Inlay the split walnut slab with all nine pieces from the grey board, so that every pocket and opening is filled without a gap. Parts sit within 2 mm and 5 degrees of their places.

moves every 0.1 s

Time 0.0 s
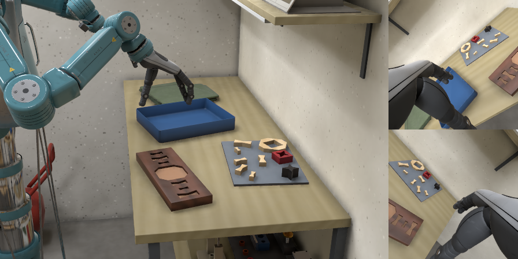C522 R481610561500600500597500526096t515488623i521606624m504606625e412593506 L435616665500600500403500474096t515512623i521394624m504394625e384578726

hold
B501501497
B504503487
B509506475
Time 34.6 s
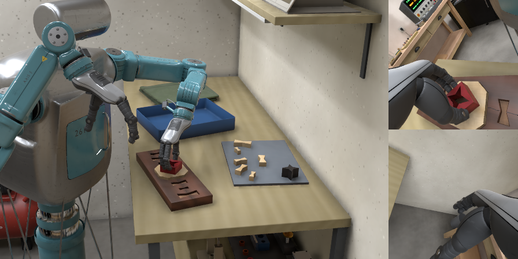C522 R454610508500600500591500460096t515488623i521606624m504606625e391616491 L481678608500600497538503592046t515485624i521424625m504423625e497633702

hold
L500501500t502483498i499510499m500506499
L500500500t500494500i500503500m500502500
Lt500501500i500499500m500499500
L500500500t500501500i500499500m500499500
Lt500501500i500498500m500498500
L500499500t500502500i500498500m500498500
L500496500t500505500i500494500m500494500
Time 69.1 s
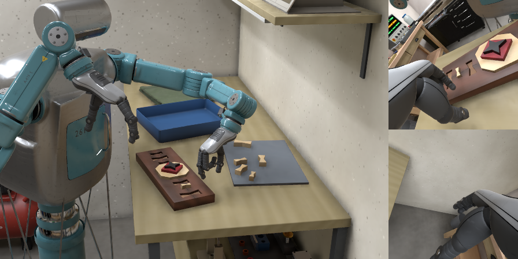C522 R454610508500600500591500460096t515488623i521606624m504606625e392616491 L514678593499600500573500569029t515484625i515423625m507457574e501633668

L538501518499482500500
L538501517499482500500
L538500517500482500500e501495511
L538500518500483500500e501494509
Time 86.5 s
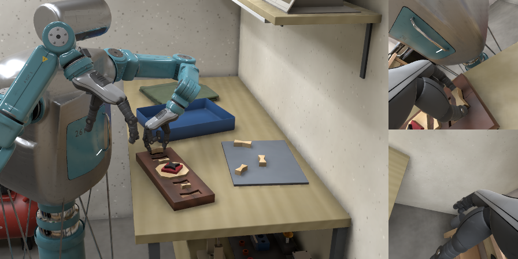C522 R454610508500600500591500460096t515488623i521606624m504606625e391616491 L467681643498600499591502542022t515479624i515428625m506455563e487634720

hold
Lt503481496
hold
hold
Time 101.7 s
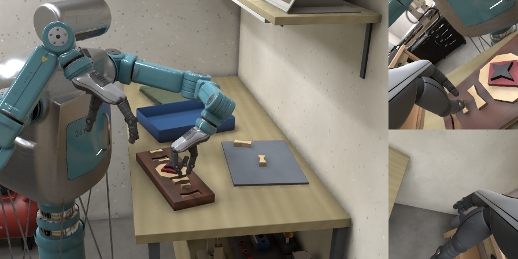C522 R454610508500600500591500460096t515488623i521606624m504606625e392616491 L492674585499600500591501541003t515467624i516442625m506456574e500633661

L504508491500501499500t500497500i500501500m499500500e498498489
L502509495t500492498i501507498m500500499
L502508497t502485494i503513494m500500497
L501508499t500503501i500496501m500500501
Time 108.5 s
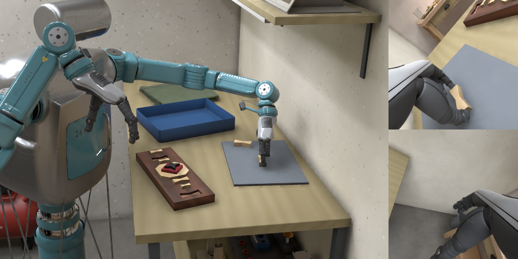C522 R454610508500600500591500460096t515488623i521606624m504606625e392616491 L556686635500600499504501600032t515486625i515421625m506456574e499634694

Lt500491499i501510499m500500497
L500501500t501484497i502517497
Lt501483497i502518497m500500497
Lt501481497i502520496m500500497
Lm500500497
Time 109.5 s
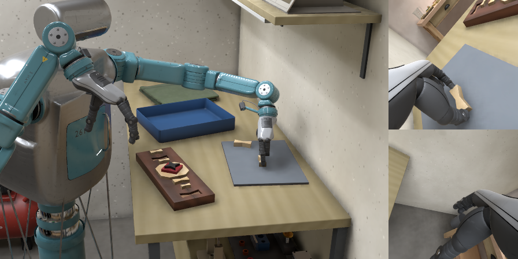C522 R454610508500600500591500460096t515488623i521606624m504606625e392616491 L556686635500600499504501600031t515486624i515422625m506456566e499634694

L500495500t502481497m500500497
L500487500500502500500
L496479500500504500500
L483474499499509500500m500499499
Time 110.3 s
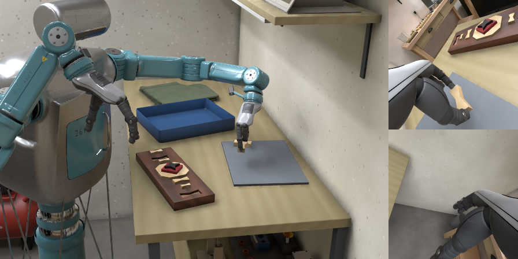C522 R454610508500600500591500460096t515488623i521606624m504606625e391616491 L537674635501600499532501595032t516486624i515422625m506455563e497629704

L448500500500518501500
L448500499500518501500
L448501499500518501500
L448501499500518501500
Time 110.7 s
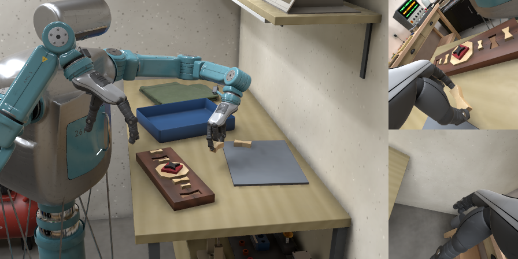C522 R454610508500600500591500460096t515488623i521606624m504606625e391616491 L518674635500600499552501585032t516486624i515422625m506455563e493631711

L448501499500518501500
L449500500500518501500e497499506
L448500500500518501500e498499504
L448500499500518501500e499501501
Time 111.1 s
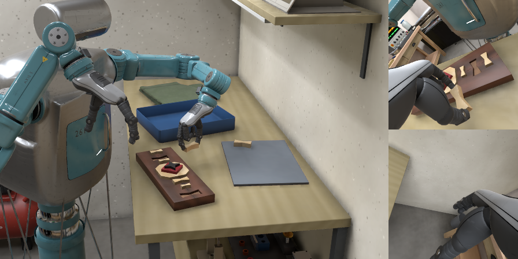C522 R454610508500600500591500460096t515488623i521606624m504606625e392616491 L496674634500600499573501569032t516486624i515422625m506455563e491631715

L449501499500518501500e501503497
L450504499500518501500e502505495
L454508499500517501500e503507492
L468513500500513501500
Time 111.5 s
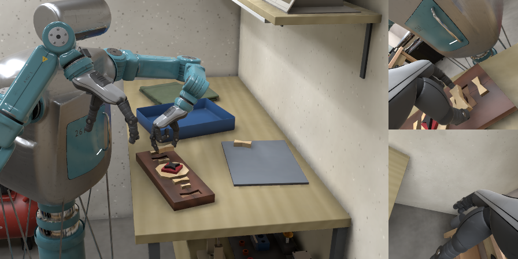C522 R454610508500600500591500460096t515488623i521606624m504606625e391616491 L473676634499600499589501545032t516486624i515422625m506455563e492633713

L484517500500508501500
L495514500
L499508499500501500500
L500504500
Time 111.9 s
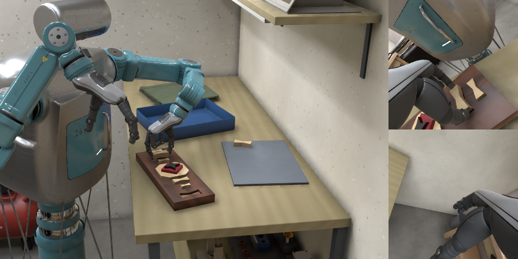C522 R454610508500600500591500460096t515488623i521606624m504606625e391616491 L471681634499600499591501541032t516486624i515422625m506455563e492635711

L500501500
hold
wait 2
L500500500500501500500
L500499499
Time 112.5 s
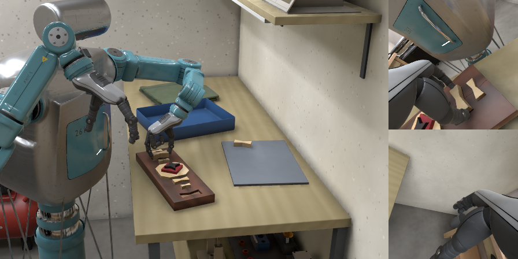C522 R454610508500600500591500460096t515488623i521606624m504606625e391616491 L471681634499600499592501540032t516486624i515422625m506455563e492636711

hold
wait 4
L500501500
L500502500
L500503500
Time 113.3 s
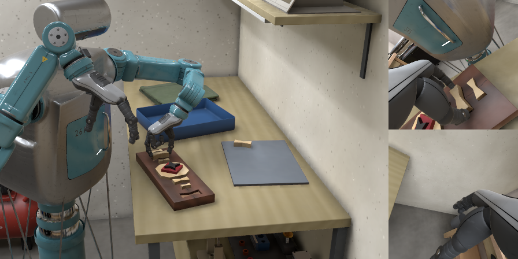C522 R454610508500600500591500460096t515488623i521606624m504606625e391616491 L471681634499600499592501540032t516486624i515422625m506455563e492636711

L500503500
L500502500
L500502500t500481497i502519497
L500503500
hold
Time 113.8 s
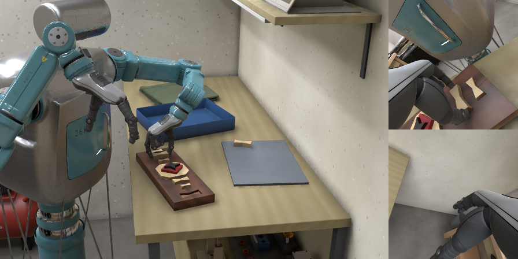C522 R454610508500600500591500460096t515488623i521606624m504606625e391616491 L471682634499600499592501540032t516486624i515422625m506455563e492636711

hold
L500501500t500485498i502515498
L500500500t500495500i501505500
L500500500t500501500i500499500
L500500500t500501500i500499500
Lt500502500i500498500
L500499500t500502500i500498500
L500497500t500505500i500494500m500500502
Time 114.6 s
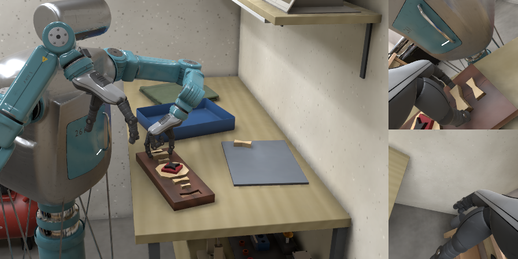C522 R454610508500600500591500460096t515488623i521606624m504606625e391616491 L471682634499600499592501540036t516489624i515420625m506455563e492636711

L500493500t500506500i500493500m500501505
L500492500m500500506
L500492500t500502500m500500506
Lm500500506
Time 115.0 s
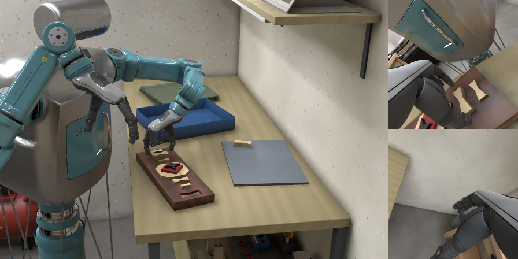C522 R454610508500600500591500460096t515488623i521606624m504606625e391616491 L471678634499600499592501540045t516494624i515413625m506456570e493635711

Lm500501505
hold
hold
L500500501t500495500i500506500
L501500501501500499500t500489500i500511500
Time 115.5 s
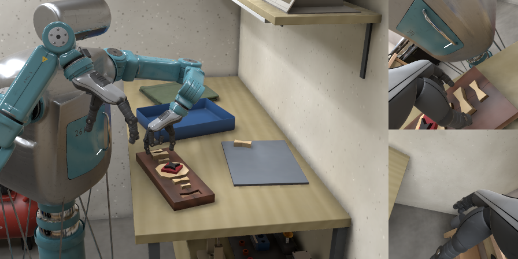C522 R454610508500600500591500460096t515488623i521606624m504606625e391616491 L471678634499600499592501540044t515494624i515413625m506457574e493635711

L501501501t500489500i500512500
L500503500t500490500i500512500
L500506501t500491500i500505500
L500509501t500492500i500505500
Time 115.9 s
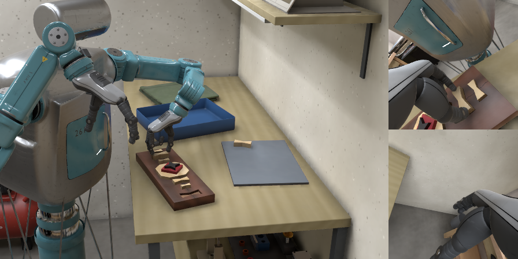C522 R454610508500600500591500460096t515488623i521606624m504606625e391616491 L471680634500600500592500540024t515481625i515427626m506457574e493635711

L500510502t500501500
L500512502t500496499i501510498m500500498
L500515502501500500500t501489497i502517496m500500497
L501516503t501486497i502519496m500500497
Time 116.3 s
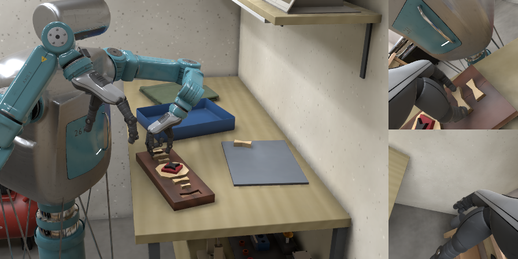C522 R454610508500600500591500460096t515488623i521606624m504606625e391616491 L471681634500600500592500540022t515480624i515428625m506457572e492636711

L502515503m500500497
L502514503502500500500m500500497
Lm500500497
hold
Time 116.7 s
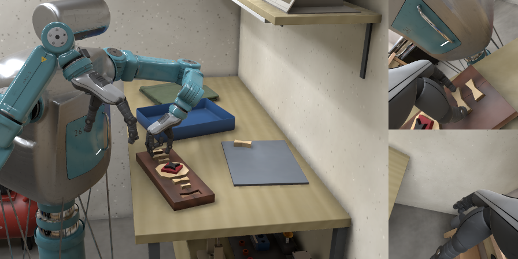C522 R454610508500600500591500460096t515488623i521606624m504606625e391616491 L470681634499600500592501540023t514480624i514428625m506456568e492636711

Lm500500497
L503507502501498499500t502488498i503514497m500500498
L504494502501496499500t501500500i501501500m500500502
L509487504501491499500t501513501i501487501m500500506
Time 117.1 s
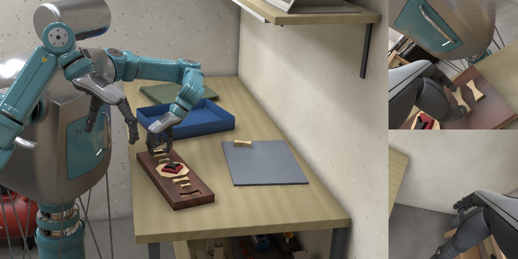C522 R454611508500600500591500460096t515488623i521606624m504606625e391616491 L472680635500600501590500544019t515477624i515430625m506457568e492636712

L515489507500486499500t500520501i500481500m500500506
L517496509500482500500m500500505e489489522
L519499510500481500500m500500503
L520500509500481500500
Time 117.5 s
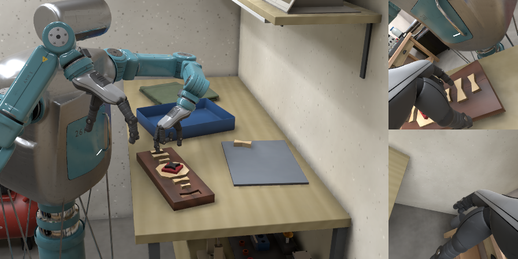C522 R454610508500600500591500460096t515488623i521606624m504606625e391616491 L479678638500600501576500565048t515497625i515410625m506457574e488631720

L519500509500481500500
L519500509500481500500
L519500510500482500500
L520501510500482500500
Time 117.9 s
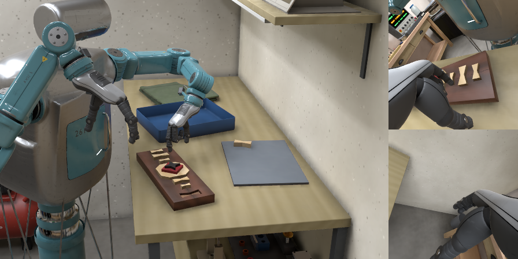C522 R454610508500600500591500460096t515488623i521606624m504606625e391616491 L486678642499600501558500581049t515498624i515409625m506457574e482629727

L520501509500481499500
L519500509500481499500
L518500509500481500500
L519500510499481500500
